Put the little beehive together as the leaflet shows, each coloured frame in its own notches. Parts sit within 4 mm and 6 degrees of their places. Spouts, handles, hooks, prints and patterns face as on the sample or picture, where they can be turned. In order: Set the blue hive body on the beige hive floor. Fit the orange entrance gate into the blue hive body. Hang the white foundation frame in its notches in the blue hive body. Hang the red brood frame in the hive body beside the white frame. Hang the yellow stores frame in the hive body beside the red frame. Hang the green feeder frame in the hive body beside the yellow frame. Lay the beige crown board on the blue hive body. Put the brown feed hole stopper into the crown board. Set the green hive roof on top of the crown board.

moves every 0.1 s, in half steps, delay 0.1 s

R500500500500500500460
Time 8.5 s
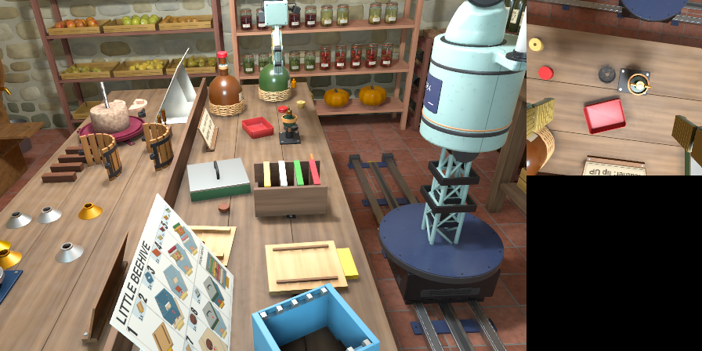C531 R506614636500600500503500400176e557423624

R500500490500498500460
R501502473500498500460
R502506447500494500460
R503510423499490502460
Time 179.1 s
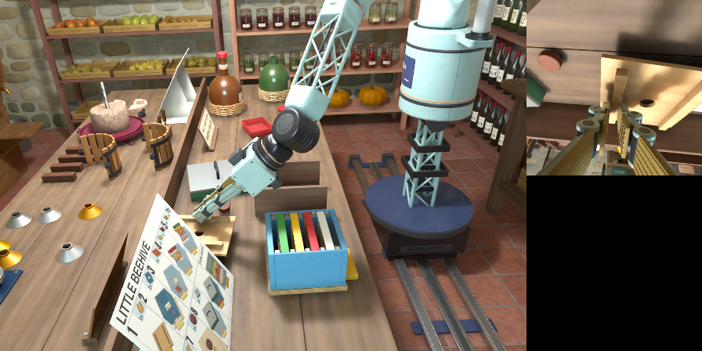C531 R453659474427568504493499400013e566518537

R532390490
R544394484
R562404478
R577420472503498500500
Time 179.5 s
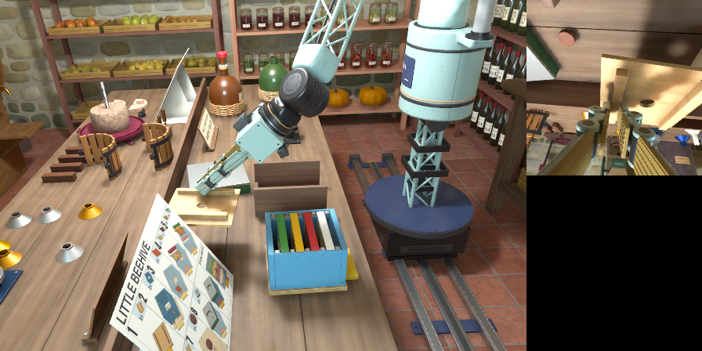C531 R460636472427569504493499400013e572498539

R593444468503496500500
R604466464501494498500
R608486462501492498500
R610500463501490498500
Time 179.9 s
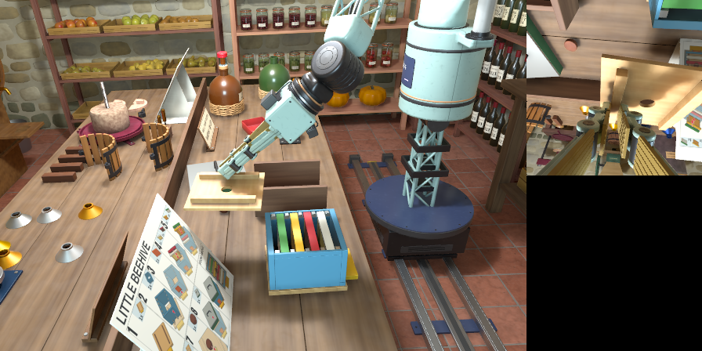C531 R480623464427569501498499400013e587482535

R611512461501492498500
R608522462501492498500
R603530462501494498500
R595538469500496497500
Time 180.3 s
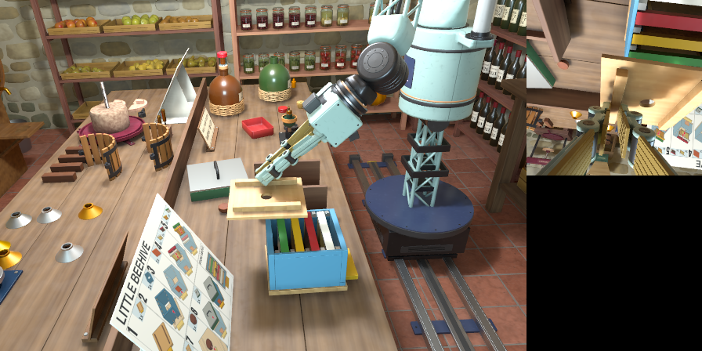C531 R503626456427568497505500400013e600480529

R574544475500498497500
R551548482
R526542490
R512532494
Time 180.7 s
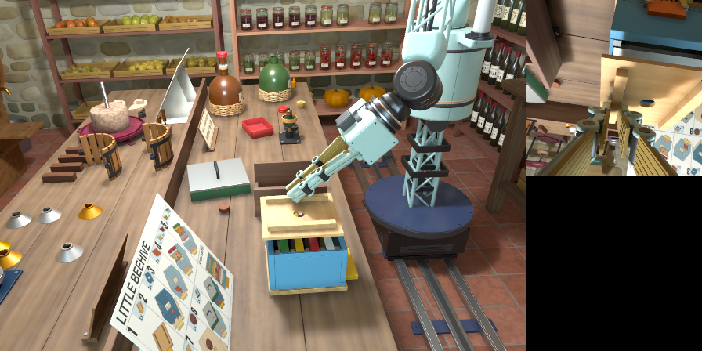C531 R517635452428569496505500400013e606486524

R504518498
hold
hold
hold
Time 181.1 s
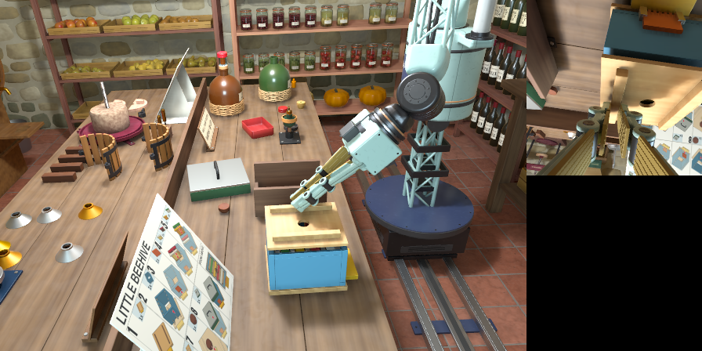C531 R517638451428569496506500400013e606488523

R500506500
R500514500
R500518500
R500514500499498502500
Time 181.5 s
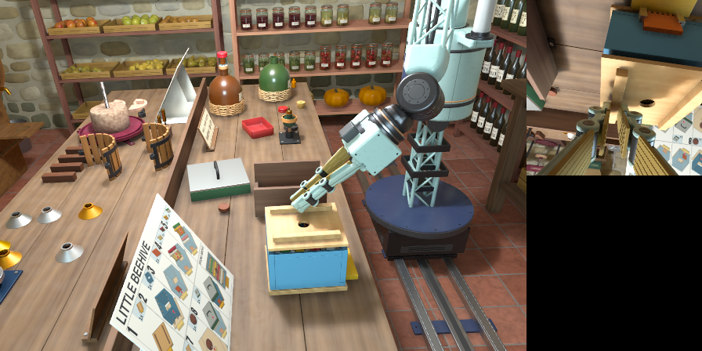C531 R517640451428569496506500400013e606489523

hold
R502502501
hold
R500500500
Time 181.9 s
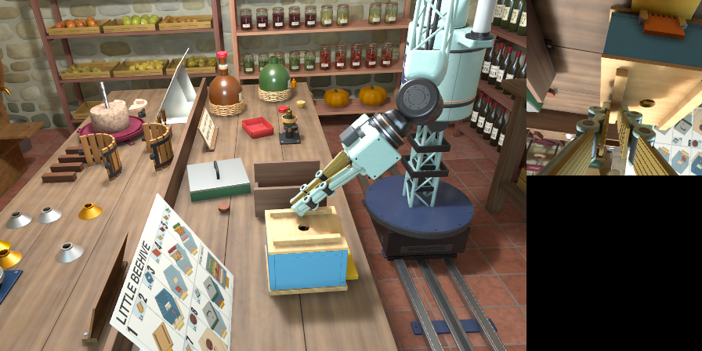C531 R517641451428569495507499400013e606490523

R498500499501500498516
hold
hold
R502502501
